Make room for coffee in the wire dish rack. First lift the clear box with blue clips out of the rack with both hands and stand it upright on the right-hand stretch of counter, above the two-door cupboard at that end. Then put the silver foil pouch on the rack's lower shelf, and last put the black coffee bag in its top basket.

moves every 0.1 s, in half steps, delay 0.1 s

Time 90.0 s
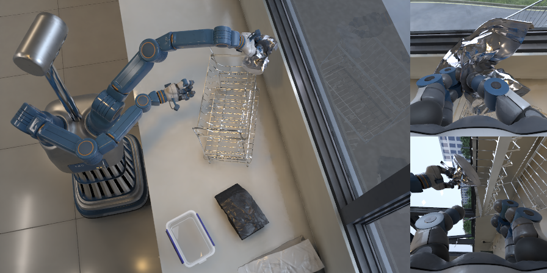C566 R495886477592500540500600500042t500467615i515532617m485532617e392893400 L570849505578559521526500403002t500494609i508468616m482471616e457849498

hold
hold
hold
hold
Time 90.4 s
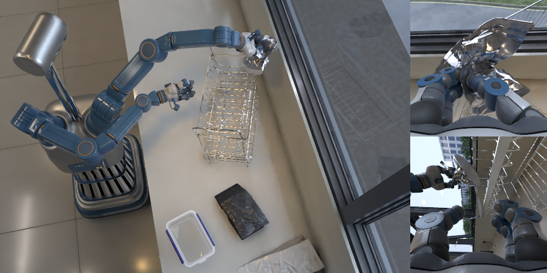C566 R495886477592500540500600500042t500467615i515532617m485532617e392893400 L570849505578559521526500403002t500494609i508468616m482471616e457849498

hold
hold
hold
R473496485500492500500 L484498509
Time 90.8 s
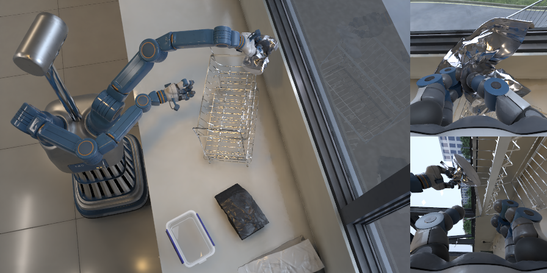C566 R495886477592500540500600500042t500467615i515532617m485532617e392893400 L570849505578559521526500403002t500494609i508468616m482471616e457849498

R447492469500486500500 L468500517
R439490464500484500500 L459500521502498499500
R448494470500484500500 L459502521e454480524
R471498483 L463506523501498502500
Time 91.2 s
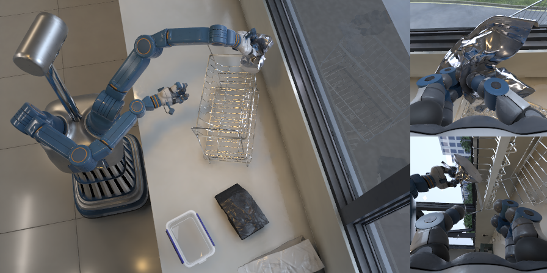C566 R487885472588500547500600500042t500467615i515532617m485532617e386892390 L565849508578558522527500404001t500494609i508468616m482471616e451847503

L463506523
R498498501 L464508525501498502500
L465510524
L474518518
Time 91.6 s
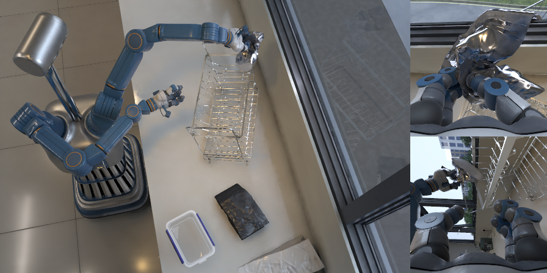C566 R483884469586500550500600500042t500467615i515532617m485532617e383891386 L556851513578558523528500404001t500493608i509468616m482471616e440843509

L486532515501498502500
L502546513
L512556514
L515562514
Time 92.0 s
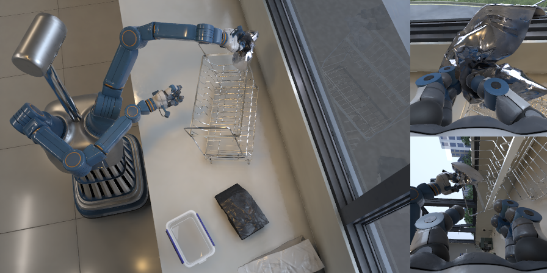C566 R482884469586500550500600500042t500467615i515532617m485532617e383891386 L553853513579557524528501404002t500494608i512468617m492470616e437843511

L513566515
L511554516
hold
hold
